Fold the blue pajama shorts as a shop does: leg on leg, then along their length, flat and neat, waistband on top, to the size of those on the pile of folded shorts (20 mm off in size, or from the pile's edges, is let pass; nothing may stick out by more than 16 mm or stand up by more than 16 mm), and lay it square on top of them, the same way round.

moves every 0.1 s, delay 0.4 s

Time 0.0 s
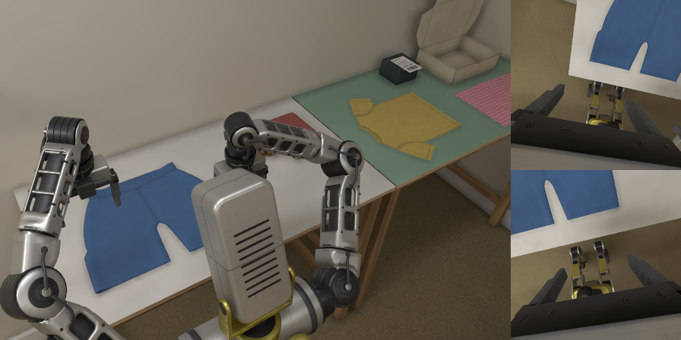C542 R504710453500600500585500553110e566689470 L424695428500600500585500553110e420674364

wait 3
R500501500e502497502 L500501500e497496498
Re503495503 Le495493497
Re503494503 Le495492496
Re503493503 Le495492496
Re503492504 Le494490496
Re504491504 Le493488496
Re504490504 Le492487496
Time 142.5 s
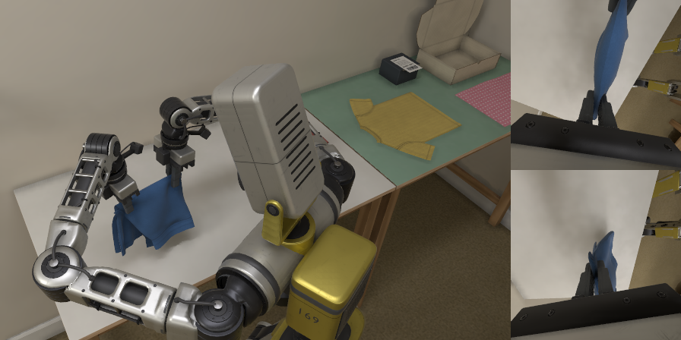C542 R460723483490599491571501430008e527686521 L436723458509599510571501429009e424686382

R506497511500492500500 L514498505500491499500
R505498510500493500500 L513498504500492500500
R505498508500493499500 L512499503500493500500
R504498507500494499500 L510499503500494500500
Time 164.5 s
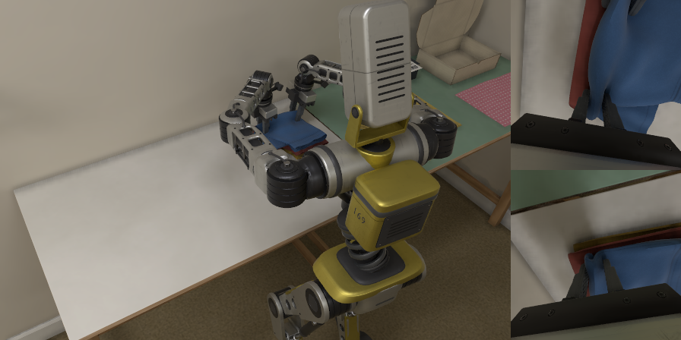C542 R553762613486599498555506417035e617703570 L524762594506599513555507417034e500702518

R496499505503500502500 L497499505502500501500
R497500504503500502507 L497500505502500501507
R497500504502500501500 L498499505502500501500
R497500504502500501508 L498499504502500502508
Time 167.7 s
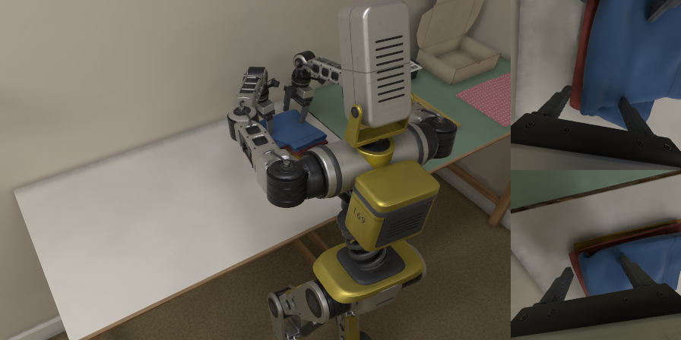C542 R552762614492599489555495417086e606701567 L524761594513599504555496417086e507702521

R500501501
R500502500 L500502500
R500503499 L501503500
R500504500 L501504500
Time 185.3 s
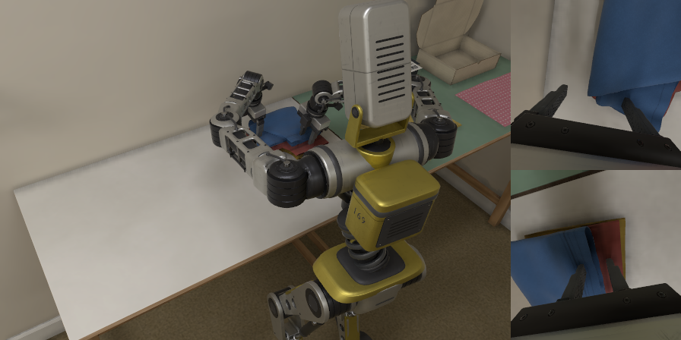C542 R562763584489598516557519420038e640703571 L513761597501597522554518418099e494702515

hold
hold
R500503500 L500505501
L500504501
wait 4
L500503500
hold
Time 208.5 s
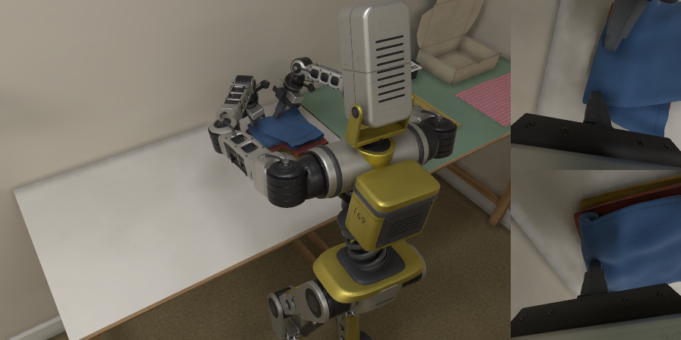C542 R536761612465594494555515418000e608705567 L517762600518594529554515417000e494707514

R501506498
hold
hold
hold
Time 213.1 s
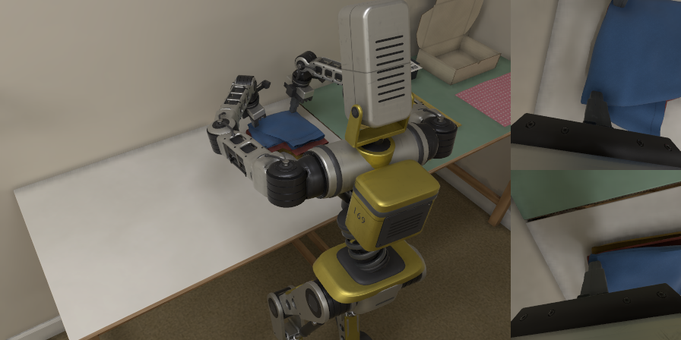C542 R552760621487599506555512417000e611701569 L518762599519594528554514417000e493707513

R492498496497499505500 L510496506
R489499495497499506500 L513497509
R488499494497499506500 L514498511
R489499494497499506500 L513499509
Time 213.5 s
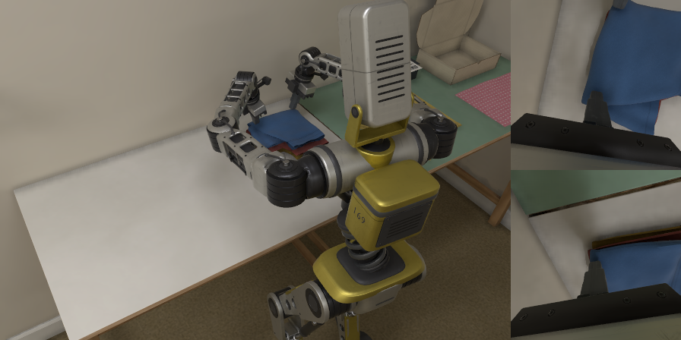C542 R551757621480598503554513417000e614700570 L518758600519594528555513417000e493705513

R490500496497499505500 L510500507
R494502498498499504500 L506503505
R496504499499500503500 L503506503
R498509500499500501500 L502510501
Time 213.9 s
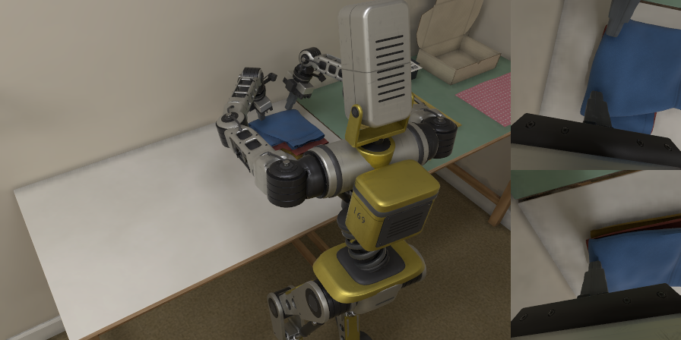C542 R546756618472596498555514417000e613701569 L524757604519594528554513417000e499704517

R498513500 L501512501
R499514500 L500512501
R500512501500500501500 L500510500
R500508501 L500507500
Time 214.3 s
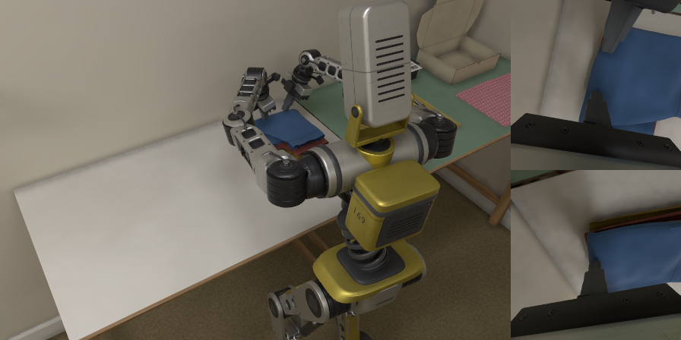C542 R544757617467594495555514417000e613702569 L526758606519594528554513417000e503704519

L500506500499500500500
hold
hold
hold
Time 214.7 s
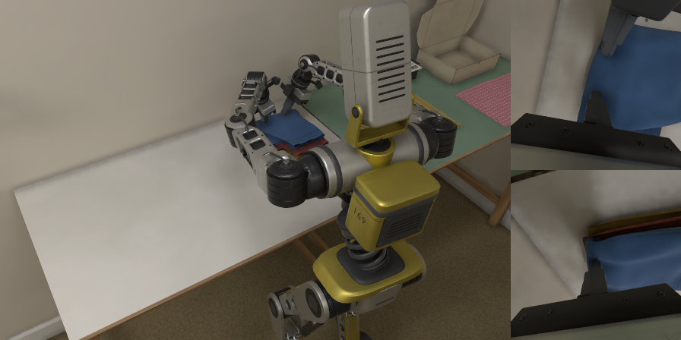C542 R543761617466594494555514418000e610704568 L527762606519594528554514417000e505706519

hold
R500504501 L500506500
hold
L500507500
hold
R501504501
hold
R500504501
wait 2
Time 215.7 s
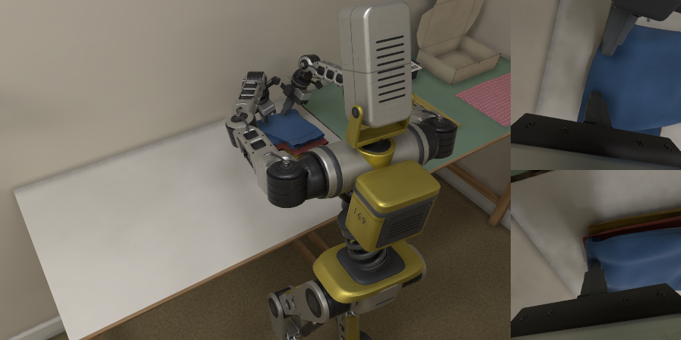C542 R543761617466594494555514418000e610705568 L527762606519594528554513417000e506706520

R501497500 L500499499
R501489500 L501492499
R502486500499500499500 L501488499
R504486497 L502486497
R507490493499500498500 L504489492499499501500
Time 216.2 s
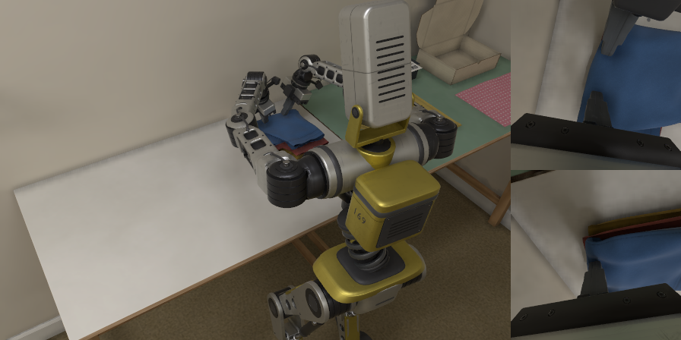C542 R543761617466594494555515418000e611705568 L527762606519594528554513417000e506706520

R512494490499501497500 L508493488498499501500
R517496484499500497500 L512495482497500500500
R522497479499500497500 L515497476496500500500
R523498476498500497500 L518498473496500500500
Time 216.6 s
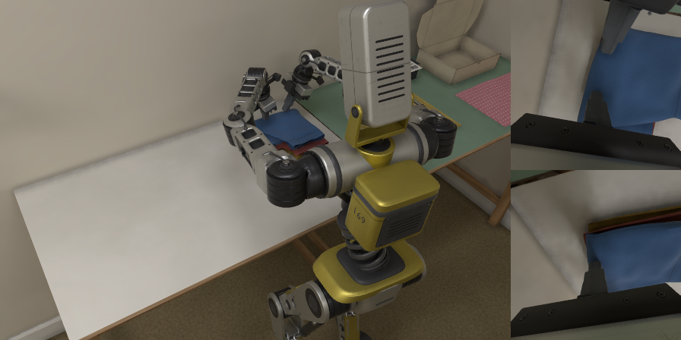C542 R544756617467594493555513417000e613702569 L527757605519594527554513417000e503704519

R524499475498500497500 L519499473496500500500
R523501477498500496500 L517500475496500500500e491500495
R521502479498500496500 L516501477496500500500e494499497
R518503481498500497500 L514502479496500500500e496502497
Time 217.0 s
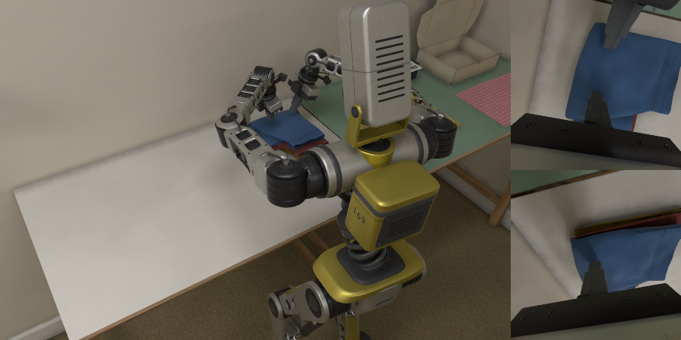C542 R552754610471596493555510417000e625702571 L532755597518595524555510417000e498704516

R517504482498500497500 L513504481496500500500e498503498
R516505484498500497500 L512505483496500500500e499502499
R514505485498500497500 L511505484497500500500
R512505487499500497500 L510505486497500500500
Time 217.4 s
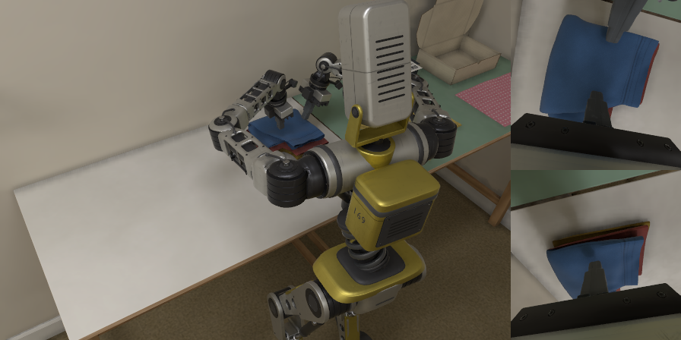C542 R562754600476597491555505417000e638703571 L540755586518597519555506417000e494705514

R510504490499500498500 L508505488
R506502495 L505503493
hold
R499500500
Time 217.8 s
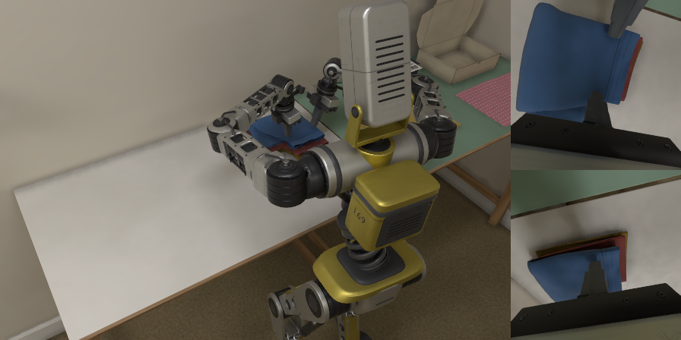C542 R569756593481597488555501417000e645703570 L546756579518597514555502417000e493706513

hold
hold
hold
R500500500 L501499500
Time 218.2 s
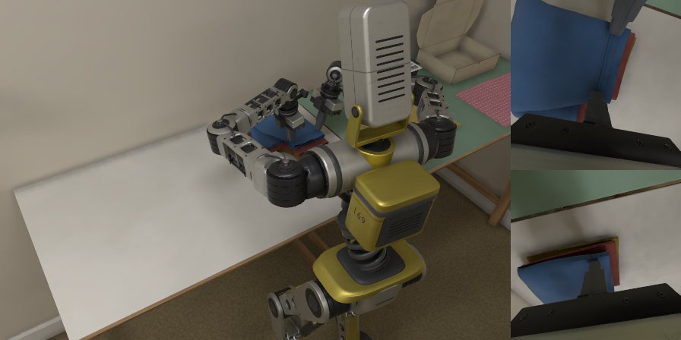C542 R572757590482598488555500416000e648704569 L548758575518598512556500417000e493707513

L501499501
hold
hold
hold
R501502498 L501501498499500500500
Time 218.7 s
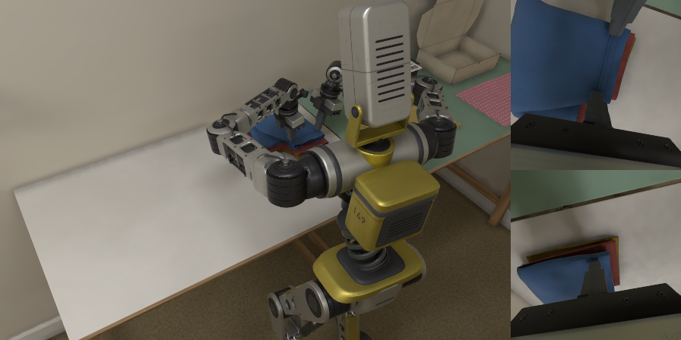C542 R571757590482598488555499417000e648704569 L548758576518598512555500417000e493707513

R501503497501500499500 L501503497
R502505496 L502505496
R501506496 L502506496500500501500
R502507497 L502506497
R502507497501500499500 L502506497
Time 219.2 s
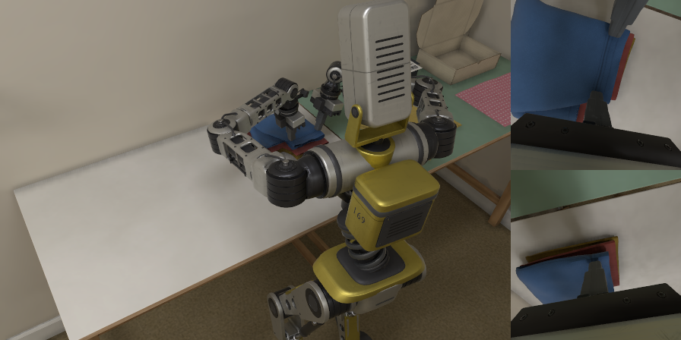C542 R572757590483598488555499416000e648704569 L548758575518598511555499417000e493707513

R502507497 L501507497499500500500
R501507497 L501507498
R501507498 L501506499
R501506499 L501505499
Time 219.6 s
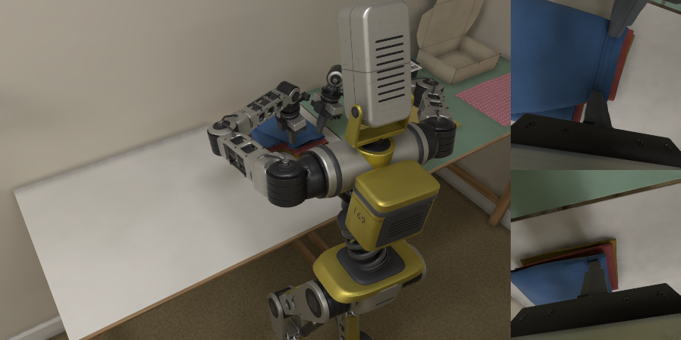C542 R573760589483598489555500416000e649705569 L549760574517598511555500417000e493708513

hold
hold
hold
hold
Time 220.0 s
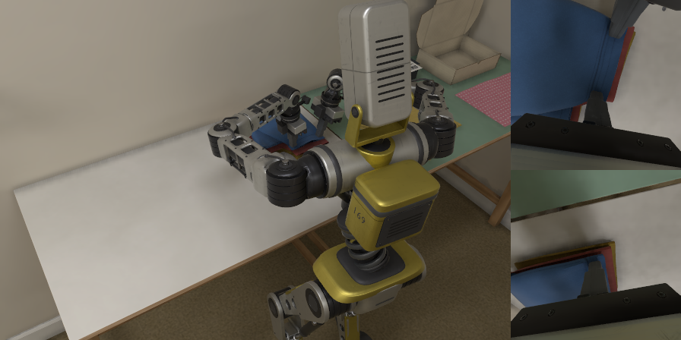C542 R573762587484598490555500416000e650706569 L550763573517598510555499417000e493710513

hold
L500503500
R500503499 L500504500
L501505499
hold
hold
R500504500 L501505500
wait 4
R500497500 L500498500500500500500
R500490500499499501500 L500491500
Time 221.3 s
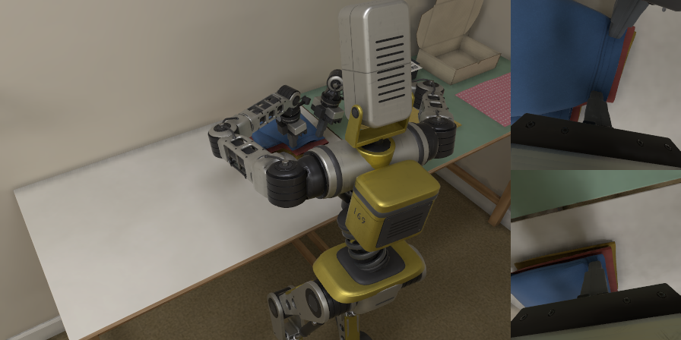C542 R573763588484598490555501416000e650706569 L550763573517598511555500417000e493710513

R500486501 L500486501501500501500
R499484502501500501500 L499484502502501501500
R496488504502500502500 L496488505502501501500
R494492508503500502500 L493492508503500502500
R491494513503500502500 L490493512504500502500
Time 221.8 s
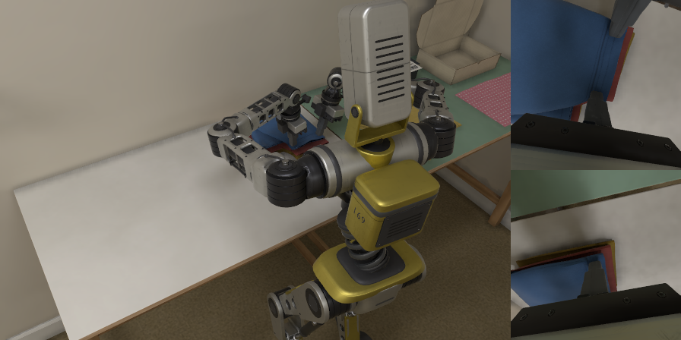C542 R573760588483598489556500417000e650705569 L550761573516598511555500417000e493709513

R487494517503500502500 L485494516504500502500
R483495521504500502500 L480495520504500502500
R480496525504500503500 L477496523504500503500
R479497526504500503500 L476496525504500503500
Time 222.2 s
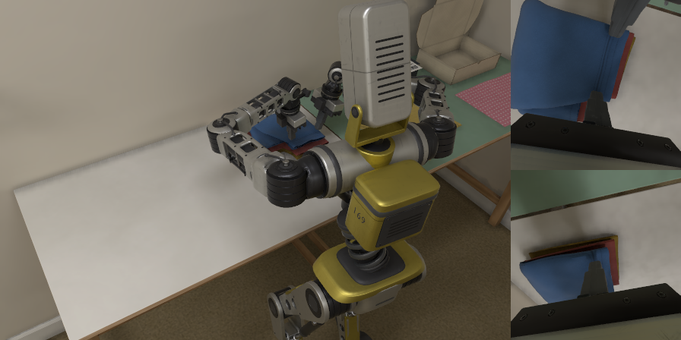C542 R572756590481598492555504417000e650703569 L548756575514598514555504416000e493706513

R478497527505500503500 L477497526504500503500
R479498526505500503500 L477499525504499503500
R480500525505500503500 L478500524505500503500
R480501524505501502500 L478500524505500503500
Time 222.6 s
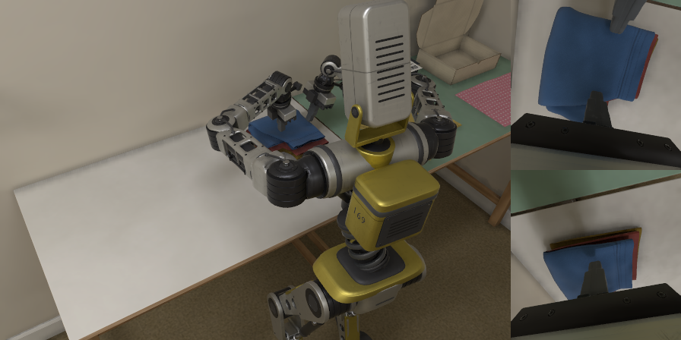C542 R564754598477597497555510417000e642703571 L540754583511597520555511417000e492704513

R480501524505501502500 L478501524504500504500e509495505
R481501523506500502500 L479501522504500504500e509495505
R483502521506500503500 L481501521504499503500e509495504
R485502518505500502500 L484503518504499503500e509498504
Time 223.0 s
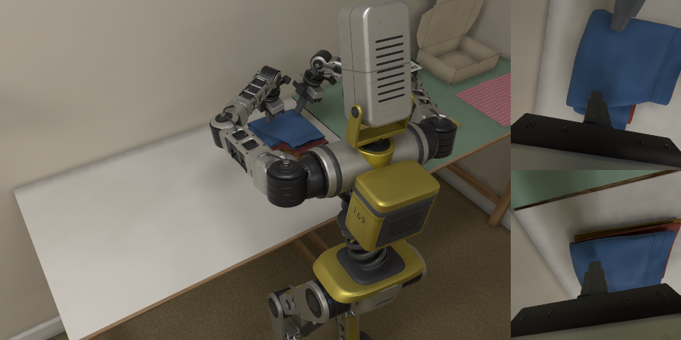C542 R554753611473596504555519418000e632702571 L528753596506596527554519418000e495703515

R488503515504500502500 L488503515504500503500
R491504512503500502500 L491504512503500502500
R495507509502501501500 L494506509502500501500
R496510506 L497511506501500501500
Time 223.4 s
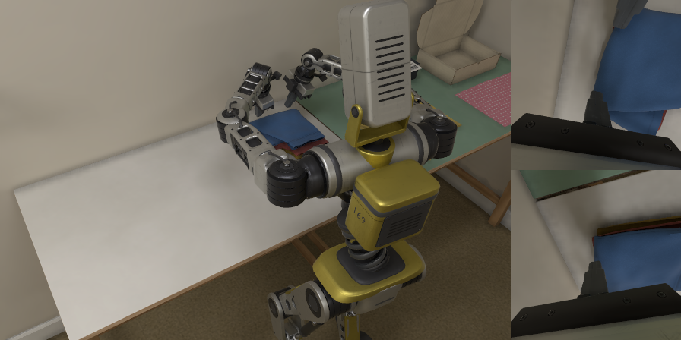C542 R546754620470595511554527420000e621702571 L519754605501595532553527420000e499701518

R498512504 L498513504
R499509502 L499509502
hold
hold
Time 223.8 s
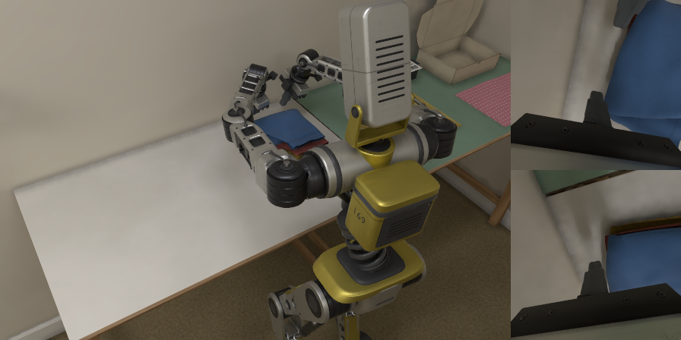C542 R542756625468594515553531421000e614702569 L515756610498594535552531421000e503701519

hold
hold
R499502499 L500502500
R499504499 L500504500
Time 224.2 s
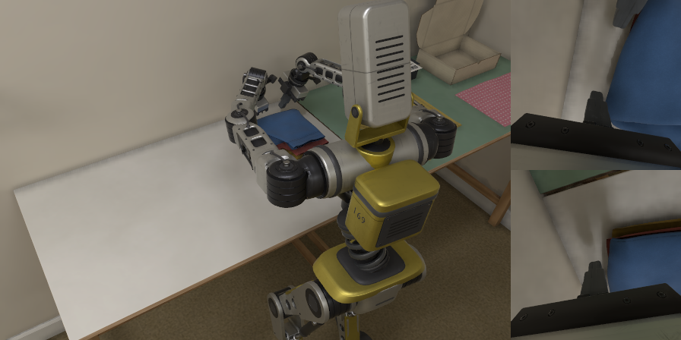C542 R541759626468594515553531421000e612704568 L515759611498594535552531421000e505703520

R499506499 L500506500
R499506499501500500500 L500506500
R499505499 L501506500
R500504499 L501505500
R500504498 L501504499501499500500
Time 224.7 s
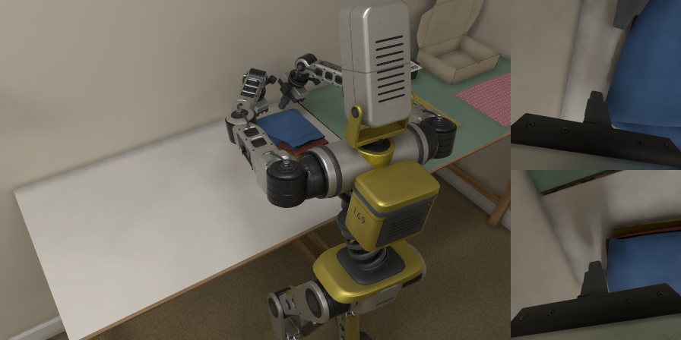C542 R541760625468594515553531421000e612704568 L515760610498594535552531421000e505703520

R501503497 L501503497
R502502496 L501502496500500500500
R503502496 L502500497
R502501498 L502500497
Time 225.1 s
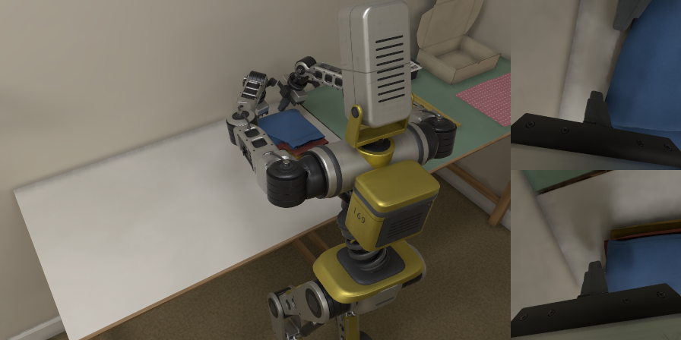C542 R541762625468593516553531421000e612705568 L515763611498593536552531421000e506705520

R501500499
R501500498 L501500498
R501500498 L502500498
R501500498 L501500498
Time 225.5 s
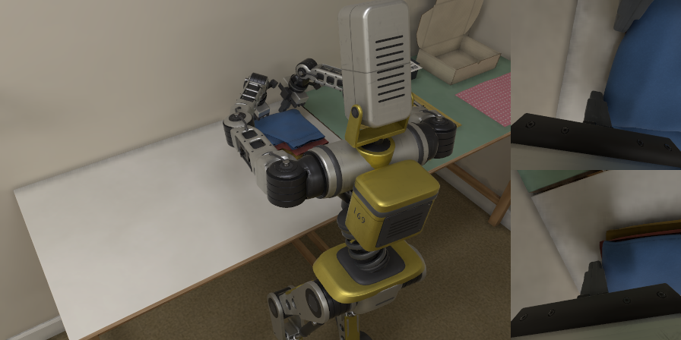C542 R542763623468593516552531421000e615706569 L516763609498593536553532421000e503705519

R502500498 L501501498
R502500498 L502501498
R501500498 L501501497
R501500498 L501500497
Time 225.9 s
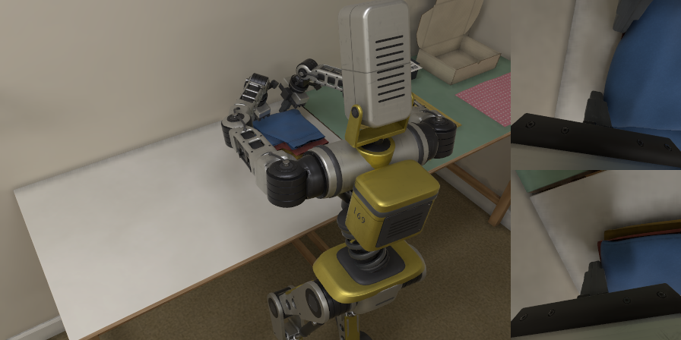C542 R542763623468593516552532421000e616706569 L517763608498593536553532421000e502706518

R501500498 L501500498
R501500498 L501500499
hold
hold
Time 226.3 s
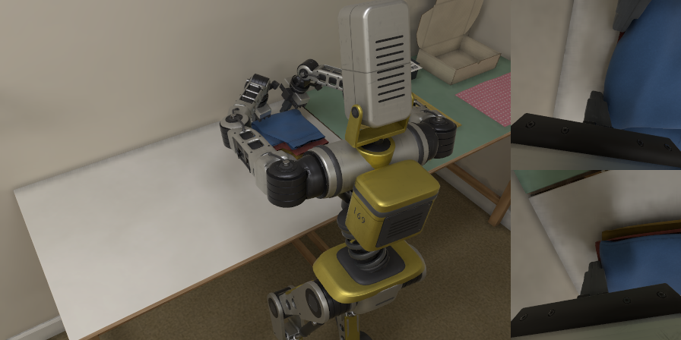C542 R543763622468593516552532421000e617706569 L517763607498593536553532421000e501706518

R499495503
R498489505500499501500
R498486505499499501500
R500486502499500501500
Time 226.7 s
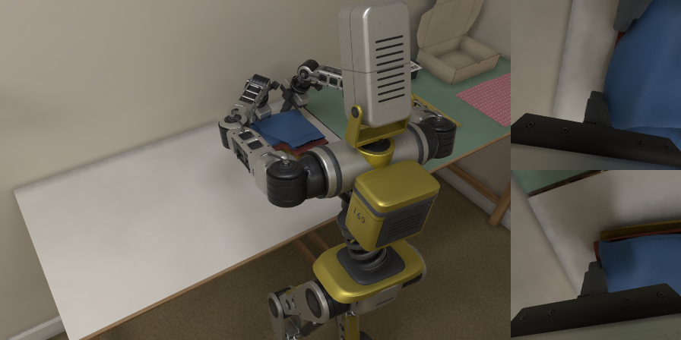C542 R543763621468593516552531421000e618707569 L517763607498593536553532421000e500706517

R504485498499500502500
R509485493498499501500
R512487488498499501500
R513490483498499501500
